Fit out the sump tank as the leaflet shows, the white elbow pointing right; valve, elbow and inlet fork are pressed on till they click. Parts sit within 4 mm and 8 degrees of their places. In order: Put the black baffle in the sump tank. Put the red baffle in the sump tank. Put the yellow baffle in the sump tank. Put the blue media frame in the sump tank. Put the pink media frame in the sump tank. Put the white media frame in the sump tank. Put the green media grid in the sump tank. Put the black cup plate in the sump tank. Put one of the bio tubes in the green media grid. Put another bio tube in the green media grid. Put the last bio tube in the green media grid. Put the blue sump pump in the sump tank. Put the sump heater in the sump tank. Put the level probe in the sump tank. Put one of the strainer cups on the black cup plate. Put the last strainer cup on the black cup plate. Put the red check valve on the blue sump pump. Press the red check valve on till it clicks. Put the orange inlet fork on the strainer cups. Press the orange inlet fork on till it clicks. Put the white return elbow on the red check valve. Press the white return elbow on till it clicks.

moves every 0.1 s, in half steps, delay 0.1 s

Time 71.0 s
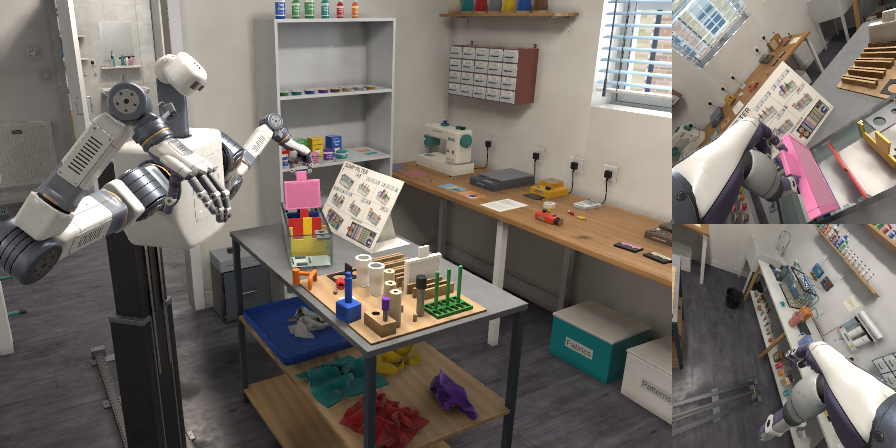C519 R437583518500600500597500474096t515488623i521606624m504606625r487607622l472604602e363596500 L468642821503600501401503484023t515480624i515430625m506455563r490457556l478458551e404637762

L500506500
hold
hold
hold
hold
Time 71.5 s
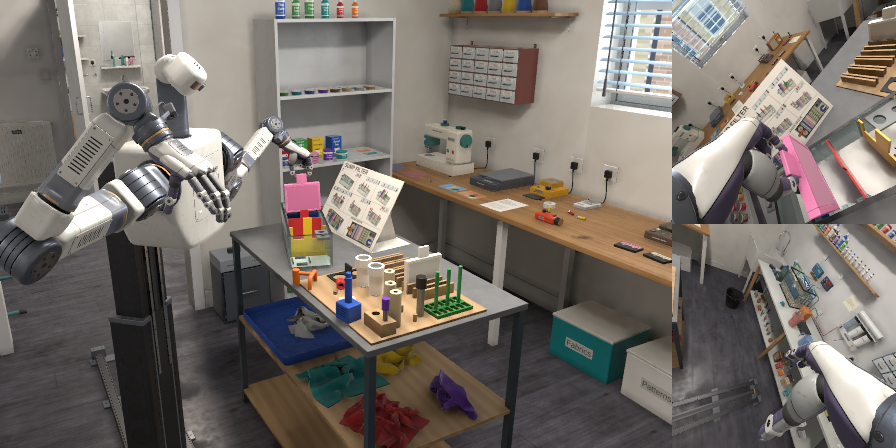C519 R437583518500600500597500474096t515488623i521606624m504606625r487607622l472604602e363596500 L468645821503600501401503484023t515480624i515430625m506455563r490457556l478458551e404638761

hold
L500502500
L502506499
L502508499
L498508501
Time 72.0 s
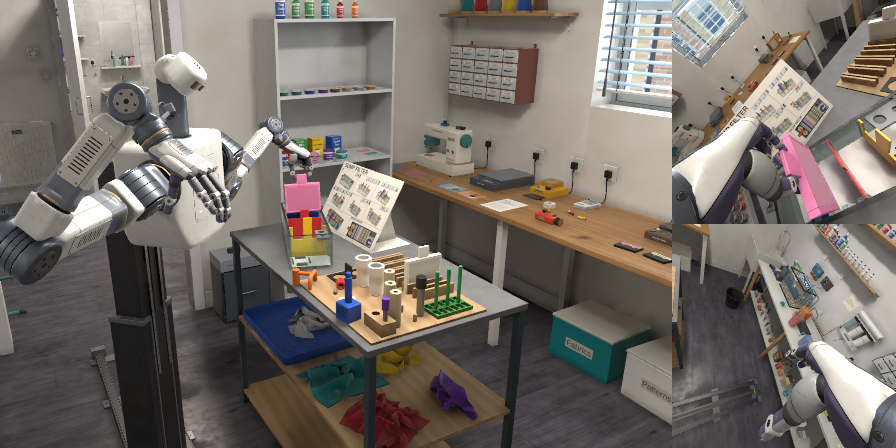C519 R437583518500600500597500474096t515488623i521606624m504606625r487607622l472604602e363596500 L468645821503600501401503484023t515480624i515430625m506455563r490457556l478458551e404638761

L494506500
L496506499501498502500
L499506498
L504506499501500502500
L504506501499500503500
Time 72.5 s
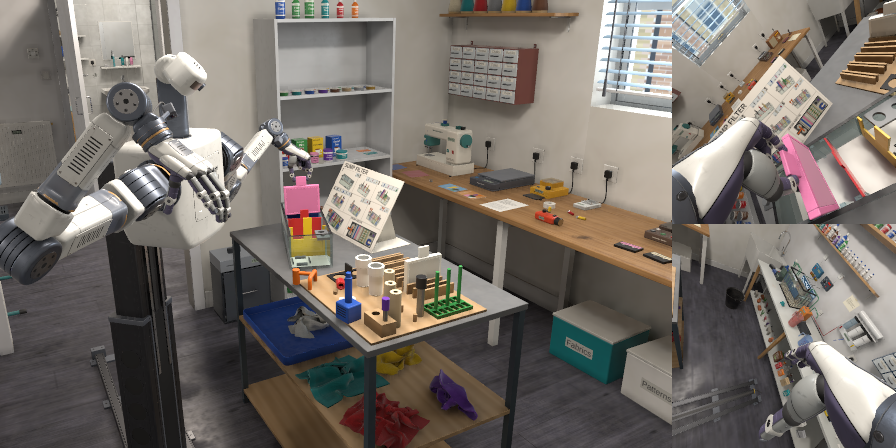C519 R437583518500600500597500474096t515488623i521606624m504606625r487607622l472604602e363596500 L467647821502600501401502483023t515480624i515430625m506455563r490457556l478458551e403639761

L504506501499500503500
L503506501
L503508501501500502500
L503508501
L502506499
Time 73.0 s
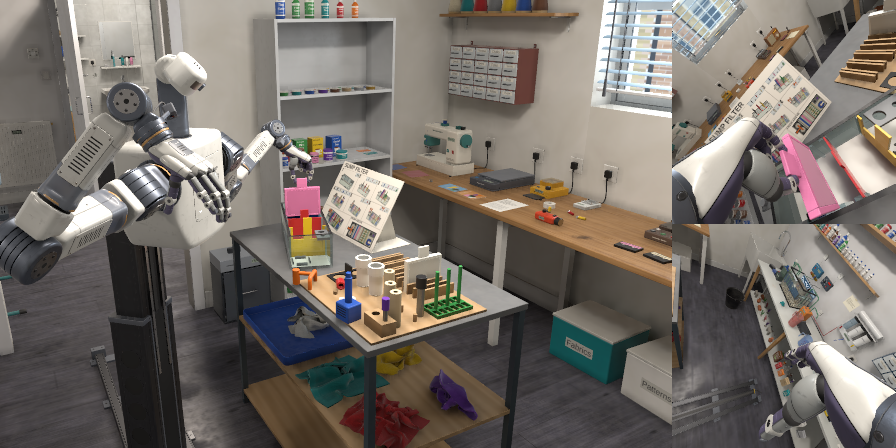C519 R437583518500600500597500474096t515488623i521606624m504606625r487607622l472604602e363596500 L468649821500600501401500483023t515480624i515430625m506455563r490457556l478458551e404639761

hold
hold
hold
L500518500
L500538500
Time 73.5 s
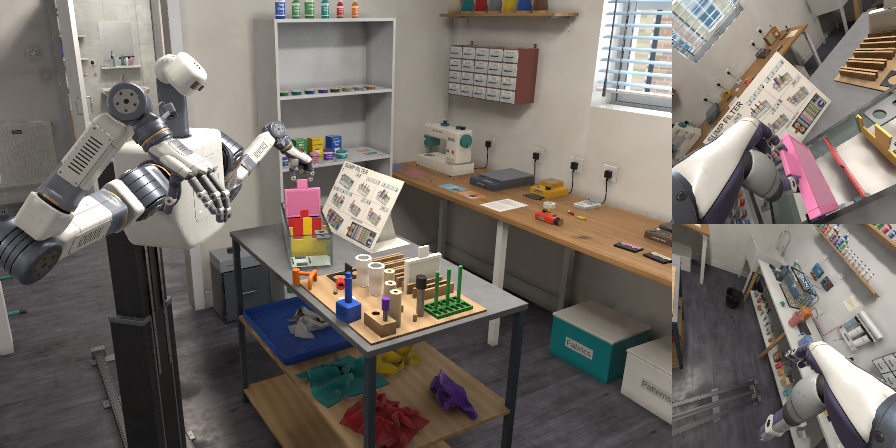C519 R437583518500600500597500474096t515488623i521606624m504606625r487607622l472604602e363596500 L469650821500600501401500483023t515480624i515430625m506455563r490457556l478458551e404639761

L500550500
L500550500
L500550500t502488498i501510498
L499550498
L499550498
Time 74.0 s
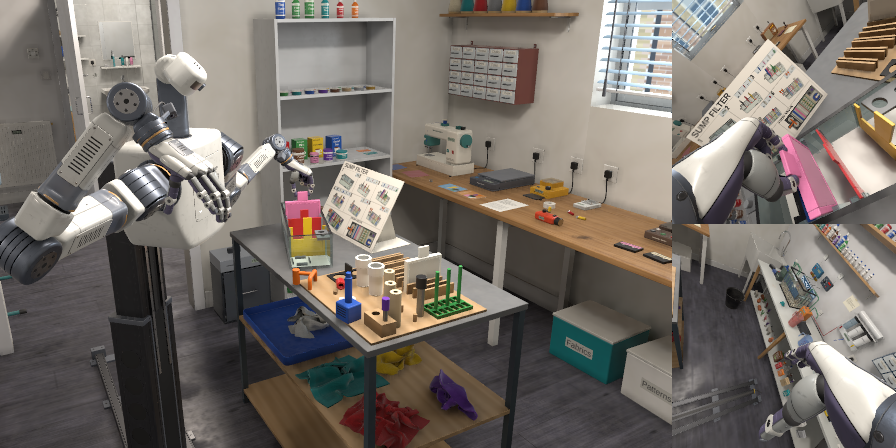C519 R437583518500600500597500474096t515488623i521606624m504606625r487607622l472604602e363596500 L469663821499600501401500483023t515480624i515430625m506455563r490457556l478458551e403644757

L500550500
L500542500
L500532500
L500526500
L500520500
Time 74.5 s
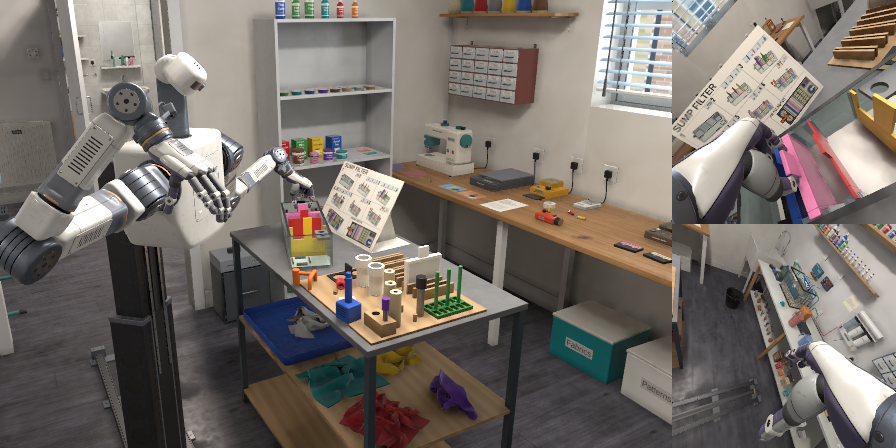C519 R437583518500600500597500474096t515488623i521606624m504606625r487607622l472604602e363596500 L469675821499600501401500483023t515480624i515430625m506455563r490457556l478458551e403648754

hold
L500502500
L500502500
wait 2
L500498500t501494499i501506499
L500492500t500501500i500501500
L500478500t500502500i500498500
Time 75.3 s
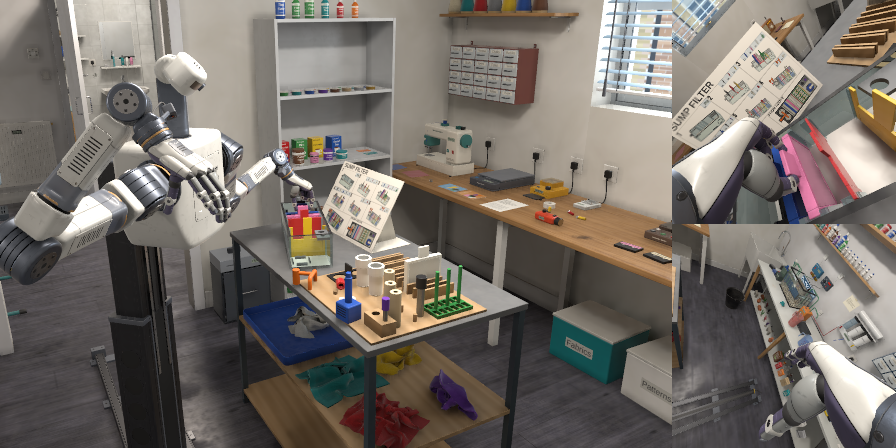C519 R437583518500600500597500474096t515488623i521606624m504606625r487607622l472604602e363596500 L469677821499600501401500483023t515481624i515430625m506455563r490457556l478458551e403649753

L503462497t500504500i500496500
L514444485t500509500i500488500m500501503r500501502l500501501
L530438467500498500500t500512500i500486500m500501507r500504503l501503503
L549460444500496500500t500507500i500490500m500502507r500501505l500502504
L567488426500494500500m500501507r500501504l501501506
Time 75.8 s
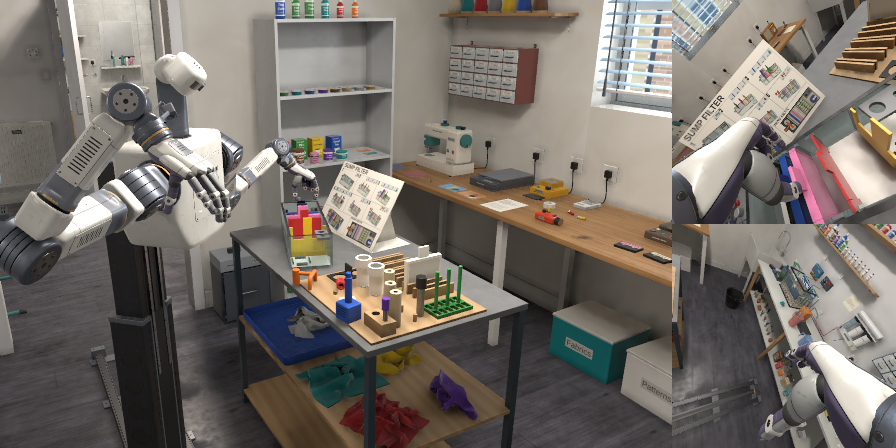C519 R437583518500600500597500474096t515488623i521606624m504606625r487607622l472604602e363596500 L472666817500600501402500482038t515490624i515419626m506456566r490459557l478459552e403647755

L577502419500492500500m500500505r500499505
L577502419500494500500r500501505l501500504
L574502417499494498500l500500502
L573502418497492499500m500500501r500500502
L575502419498492501500r500500501l500501501
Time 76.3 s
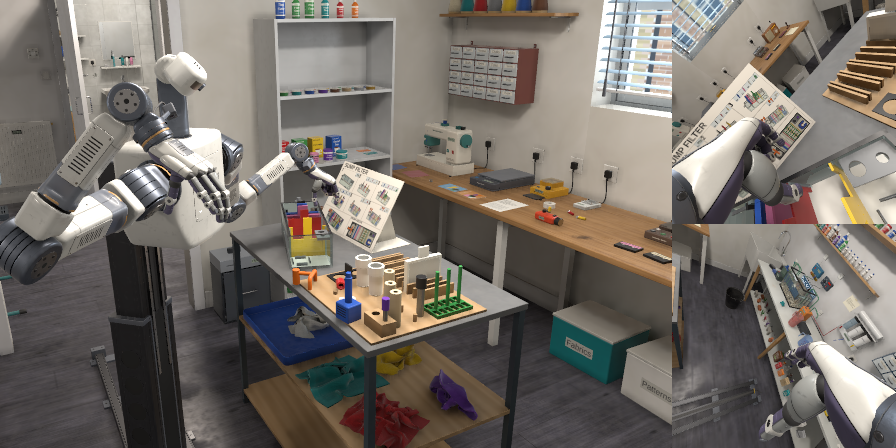C519 R437583518500600500597500474096t515488623i521606624m504606625r487607622l472604602e363596500 L494665793500600501403500475042t515492624i515415626m506457574r490460565l479460559e408653751

L575500419500494500500
L575500419499494498500
L575502419499494498500
L575502419500494500500
L574500417500494500500
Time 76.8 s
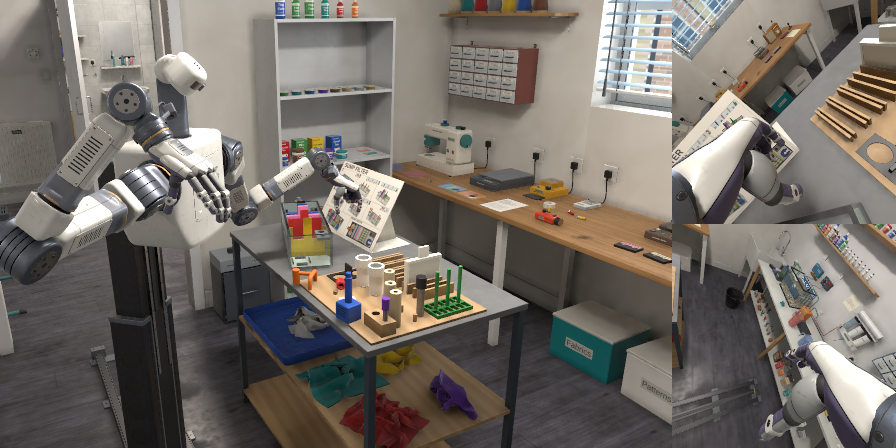C519 R437583518500600500597500474096t515488623i521606624m504606625r487607622l472604602e363596500 L514665771500600501405500469042t515492624i515415626m506457574r490460566l479461560e419655749

L574500417497492499500
L573502420497492499500
L575502419500494500500
L574502417500494500500
L574502417499494498500
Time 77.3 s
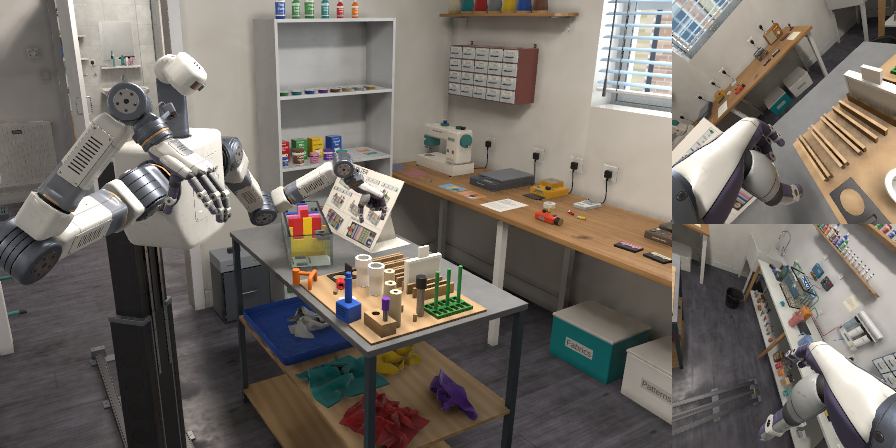C519 R437583518500600500597500474096t515488623i521606624m504606625r487607622l472604602e363596500 L535665749499600501407500463042t515492624i515415626m506457574r490460566l479461560e437654747

L574502417499494498500
L576500417500494500500
L574502417500492500500
L574502417499492498500
L574502417499494498500
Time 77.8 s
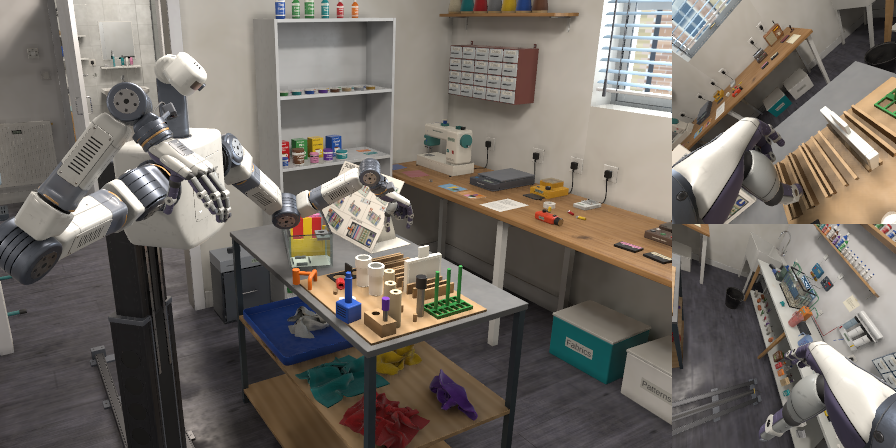C519 R437583518500600500597500474096t515488623i521606624m504606625r487607622l472604602e363596500 L555666726499600500410500457042t515492624i515415626m506457574r490460566l479461560e459653735

L571500421500494500500
L564502429500494500500
L547514449
L525524473499498498500
L508518491
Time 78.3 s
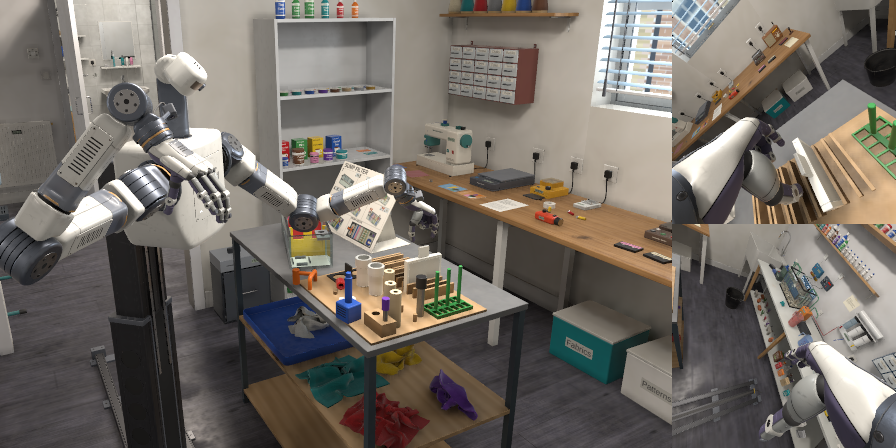C519 R437584518500600500597500474096t515488623i521606624m504606625r487607622l472604602e363596500 L572668708499600500412499453042t515492624i515415626m506457574r490460566l479461560e475650718

L500506500
L498502501
hold
hold
L500518500t500496500i500504500
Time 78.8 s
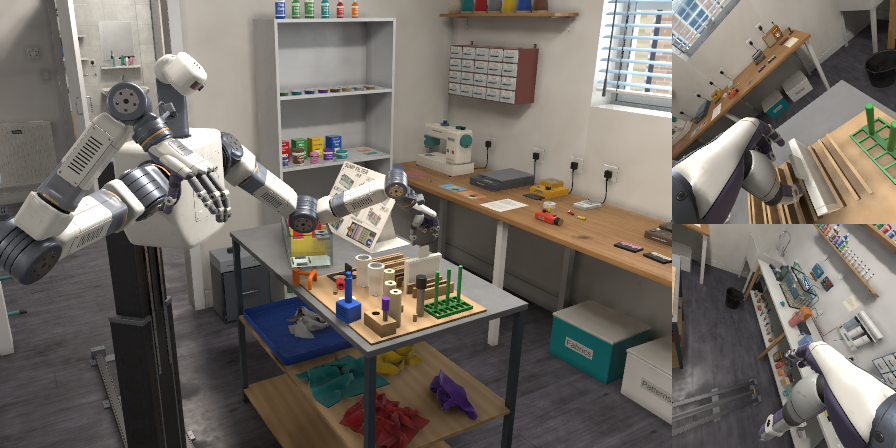C519 R437583518500600500597500474096t515488623i521606624m504606625r487607622l472604602e363596500 L572669708500600500412500452042t515492624i515415626m506457574r490460566l479461560e476651717

L499534503
L499536503t500496500i500504500
L499528503t500496500i500505500
L500516500i500505500
Lt500497500i500505500
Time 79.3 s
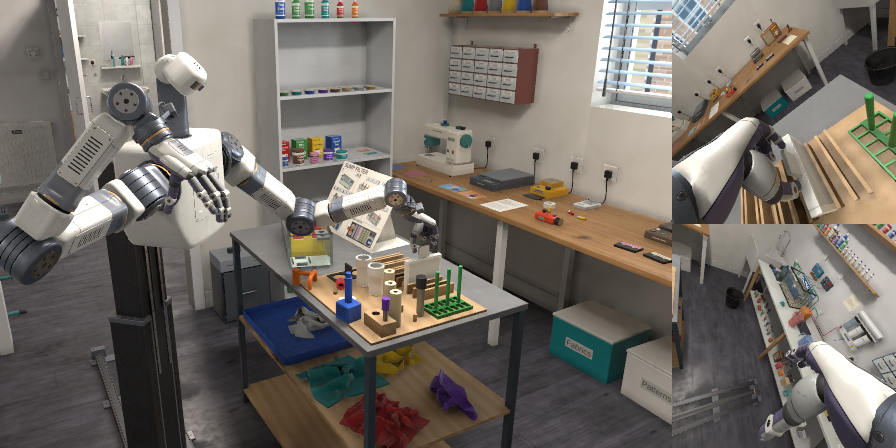C519 R437583518500600500597500474096t515488623i521606624m504606625r487607622l472604602e363596500 L572677708500600500412500452034t515487624i515421626m506457574r490460566l479461560e473653717

Lt500496500i500506500
Lt500496500i500506500
Lt500496500i500506500
Lt500496500i500506500
Lt500496500i500506500
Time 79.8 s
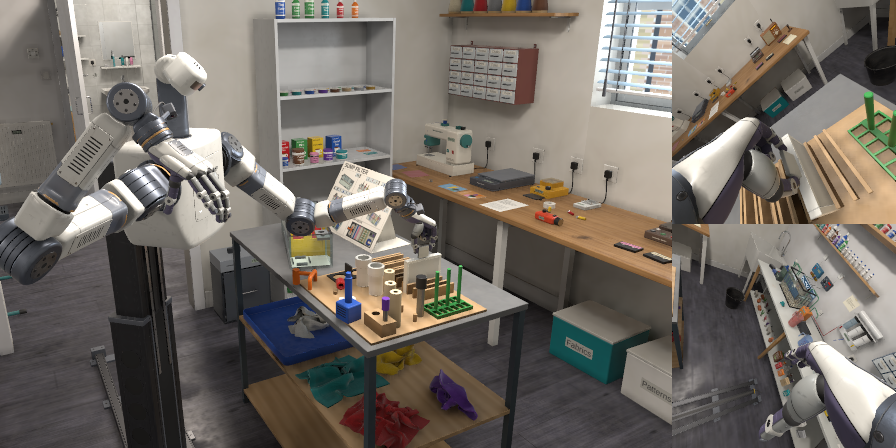C519 R437583518500600500597500474096t515488623i521606624m504606625r487607622l472604602e363596500 L572677708500600500412500452025t515482624i515429626m506457574r490460566l479461560e473653717

Lt500498499i500504499
L500494500t501493499i501507498m500500498r500500499l500499499
L500486500t501488498i502511497m500500497r500500497l501500497
L500470500m500500497l501499497
L499454503t501487498i501511498m500500497r500500497
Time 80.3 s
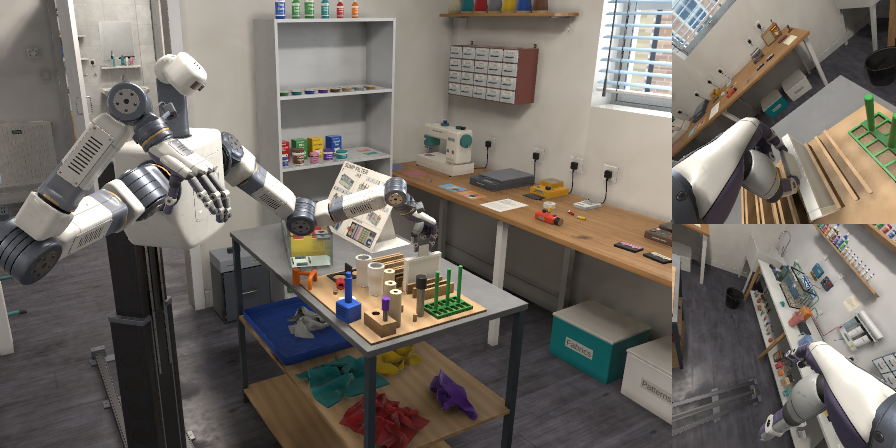C519 R437583518500600500597500474096t515488623i521606624m504606625r487607622l472604602e363596500 L572675708500600500412500452023t515482624i515431625m506457572r490460565l479461558e474652717

L495436506m500500497r500500497l501500497
L488426510m500500497l500500498
L476426524500502500500m500500497r500500497l500500498
L462432539500504500500i502512497m500500497r500500497l500500498e491486545
L446446555500504500500
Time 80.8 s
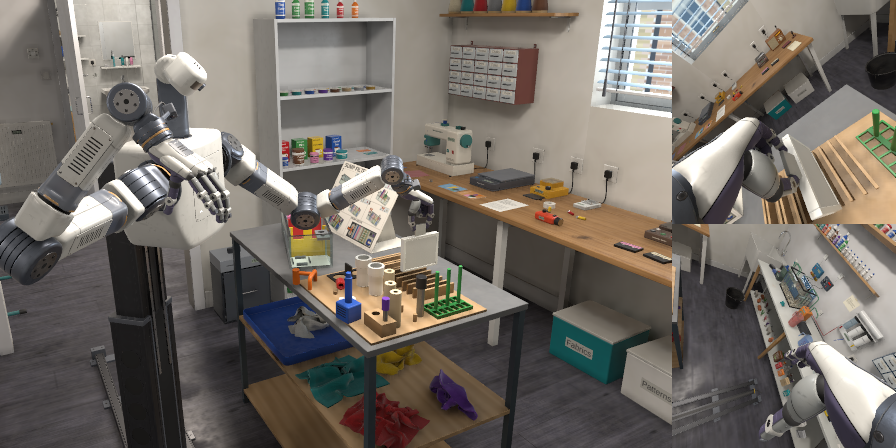C519 R437584518500600500597500474096t515488623i521606624m504606625r487607622l472604602e363596500 L568657712501600500412501453022t515481624i515431626m507456567r490460560l479460554e476648720

L437458566500506500500m500500497r500499498l500499498
L430468571500508500500
L425472574500508500500
L426476576500506500500m500499499r499499499l500499499
L428476576501506502500
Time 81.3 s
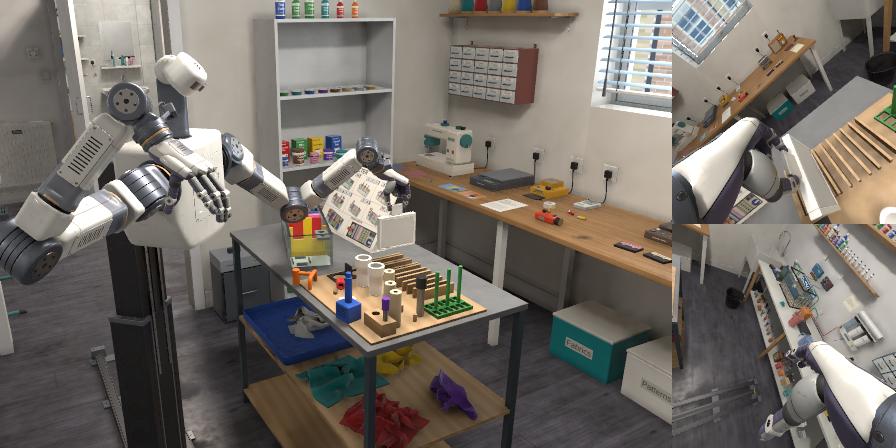C519 R437583518500600500597500474096t515488623i521606624m504606625r487607622l472604602e363596500 L550647731502600500409502459022t515481624i516431626m507456564r490459557l479459552e465648736

L426474576501508502500
L428474576500508500500m500499499r500499499
L426474576500508500500
L426474576500506500500
L426474576500506500500
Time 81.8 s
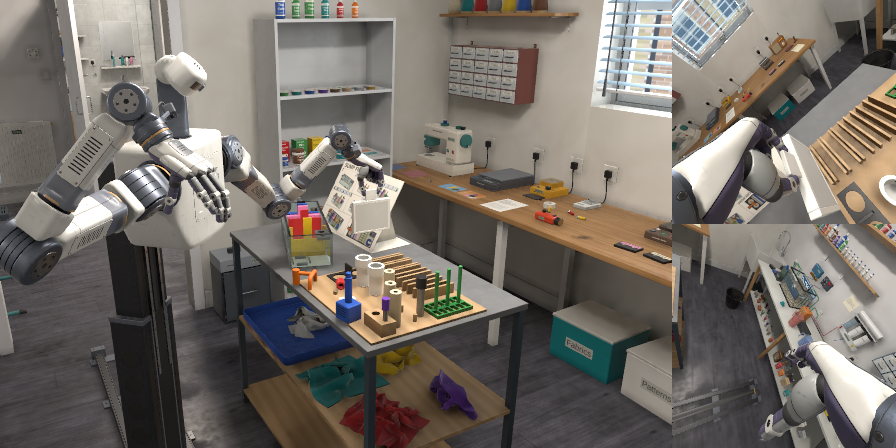C519 R437583518500600500597500474096t515488623i521606624m504606625r487607622l472604602e363596500 L532641749502600500407502465023t515481624i516431626m506455563r490458556l478459551e448649748

L426476576501506502500e449494525
L426476576501508502500e441484533
L426474576500508500500e432476538
L426474576500506500500e431472539
L426474576500506500500e435472533
